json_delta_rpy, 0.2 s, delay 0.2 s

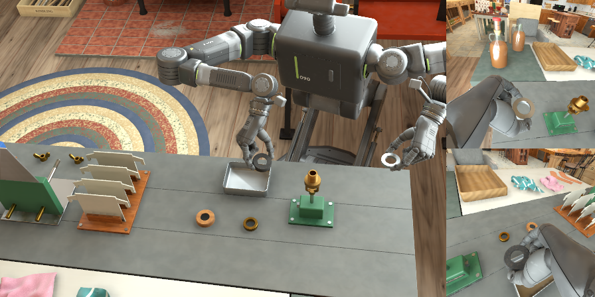R 467 -40 138, 21 42 -88, 86 -50 -3, 34, tips 15 12 125, 15 77 125, 6 45 63, -10 43 56, -22 42 51. L 402 317 232, 31 -60 -74, -89 -46 0, 26, tips 15 -19 124, 16 -75 125, 6 -45 62, -10 -43 56, -22 -42 51. Camera 1373 434 1329, -56 -37 -74, -45 89 -10

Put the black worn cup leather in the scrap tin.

{"right": {"position": {"x": -2.4, "y": -17.7, "z": -19.8}, "rotation": {"roll": -2.2, "pitch": 0.4, "yaw": -3.9}, "grip": 0.20, "thumb": {"thumb_x": -0.7, "thumb_y": -1.5, "thumb_z": -0.1}}, "left": {"grip": 0.11}}
